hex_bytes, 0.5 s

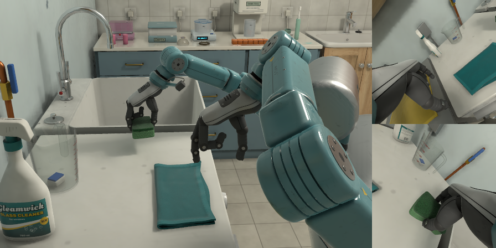R -133 496 1094, 0 100 1, -97 0 -24, 28, tips 15 16 124, 15 75 126, 6 44 66. L 64 366 673, 0 100 0, 99 1 12, 47, tips 15 -4 124, 15 -89 126, 6 -44 74. Camera 567, 0 41 91, 100 0 0

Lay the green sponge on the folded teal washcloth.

D826C07B27FE80D8DFD828088008098088008008007FE836800800800800800800833800800800800800800800800800
